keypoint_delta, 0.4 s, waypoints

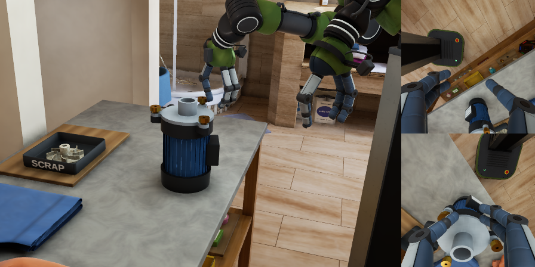R 55 365 1120, 0 100 0, 66 0 -75, 36, tips 0 -25 145, 12 28 146, -12 28 147. L 250 303 840, 0 100 0, -85 0 -53, 63, tips 0 41 145, 12 -39 146, -12 -40 146. Base. Camera 588, 1 38 92, 100 -4 0

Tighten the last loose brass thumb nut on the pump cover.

R474501495497500503503499496t500497501i500500500m500500500 L498501499497499498505499502t500500500i500500500m500500500 B500500500
